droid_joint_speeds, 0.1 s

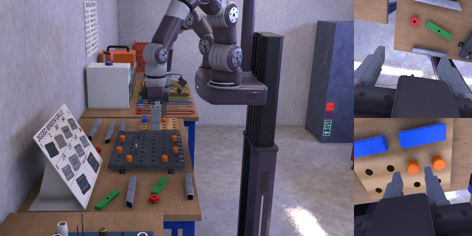R joints 49 43 48 80 0 9 -49, 286 -449 76, 0 0 -100, 0 -100 0, 40. L joints 43 10 38 96 0 37 -43, 322 432 301, 0 0 -100, 0 -100 0, 94. Torso joints 881. Base. Camera 309 1671 692, -4 -96 -29, -100 4 2

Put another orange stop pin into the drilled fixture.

[-0.01, 0.16, -0.01, -0.12, 0.00, -0.03, 0.01, 0.58, 0.00, 0.00, 0.00, 0.00, 0.00, 0.00, 0.00, 0.00, 0.000, 0.000, 0.000, 0.00]
